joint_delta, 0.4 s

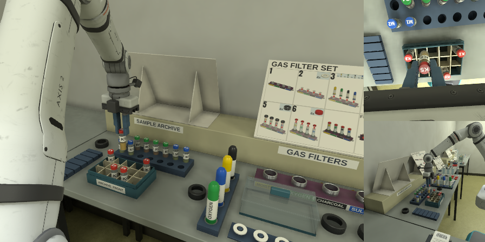R joints -38 32 93 0 55 26, 509 355 158, 1 0 -100, 22 -98 0, 21. Torso joints 524. Camera 42 -227 486, 75 54 -37, 60 -80 3

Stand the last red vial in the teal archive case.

R470456576502470529479
